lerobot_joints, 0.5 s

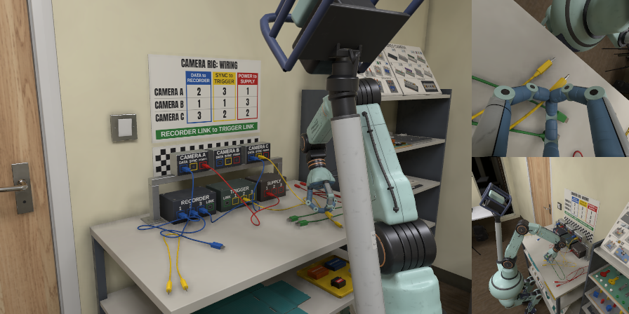R joints 28 11 102 5 89 -123, 283 -143 890, -50 26 -83, 3 96 28, 1, tips 0 -9 133, 6 3 130, -8 6 133. Torso joints 91. Base. Camera -403 773 1296, 77 -61 -20, -62 -79 0
{"j1.pos": 28.1, "j2.pos": 11.0, "j3.pos": 102.4, "j4.pos": 4.9, "j5.pos": 89.2, "j6.pos": -123.3, "grip.pos": 1, "thumb_x.pos": 0.0, "thumb_y.pos": -9.2, "thumb_z.pos": 132.5, "index_x.pos": 5.9, "index_y.pos": 3.4, "index_z.pos": 130.2, "middle_x.pos": -7.7, "middle_y.pos": 6.5, "middle_z.pos": 133.0, "t1.pos": 90.9, "forward.pos": 0.0, "left.pos": 0.0, "turn_left.pos": 0.0}

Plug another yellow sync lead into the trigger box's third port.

{"j1.pos": 28.2, "j2.pos": 5.0, "j3.pos": 99.9, "j4.pos": 6.4, "j5.pos": 92.0, "j6.pos": -109.7, "grip.pos": 0, "thumb_x.pos": 0.0, "thumb_y.pos": -5.2, "thumb_z.pos": 129.6, "index_x.pos": 3.6, "index_y.pos": 2.4, "index_z.pos": 129.0, "middle_x.pos": -3.5, "middle_y.pos": 2.4, "middle_z.pos": 129.0, "t1.pos": 91.0, "forward.pos": 0.0, "left.pos": 0.0, "turn_left.pos": 0.0}
